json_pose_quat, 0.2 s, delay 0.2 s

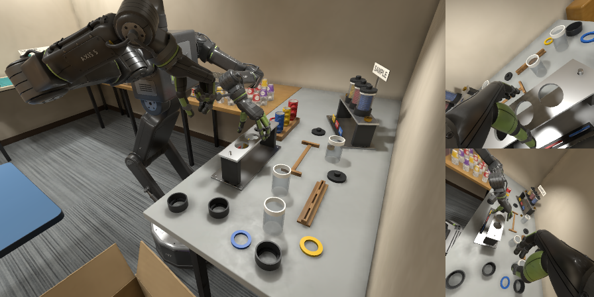R 403 -371 363, 0 0 -100, 46 89 0, 18, tips 15 30 124, 24 63 125, 6 63 125, -10 40 66, -21 39 60. L 432 -53 141, 0 2 -100, -99 17 0, 96, tips 15 10 123, 21 -103 125, 4 -104 125, -13 -104 121, -28 -103 103. Base. Camera 700 -810 573, -40 75 -53, 90 44 -6
{"right": {"position": [0.403, -0.371, 0.363], "rotation": [0.002, -0.237, -0.972, 0.002], "gripper": 0.018, "thumb": [0.015, 0.030, 0.124], "index": [0.024, 0.063, 0.125], "middle": [0.006, 0.063, 0.125], "ring": [-0.010, 0.040, 0.066], "little": [-0.021, 0.039, 0.060]}, "left": {"position": [0.432, -0.053, 0.141], "rotation": [0.008, -0.644, 0.765, 0.007], "gripper": 0.096, "thumb": [0.015, 0.010, 0.123], "index": [0.021, -0.103, 0.125], "middle": [0.004, -0.104, 0.125], "ring": [-0.013, -0.104, 0.121], "little": [-0.028, -0.103, 0.103]}, "base": [0.000, 0.000, 0.000]}

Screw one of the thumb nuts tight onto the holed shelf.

{"right": {"position": [0.402, -0.371, 0.363]}, "left": {"position": [0.431, -0.053, 0.159], "rotation": [0.008, -0.644, 0.765, 0.008], "thumb": [0.015, 0.011, 0.124], "little": [-0.028, -0.102, 0.103]}}
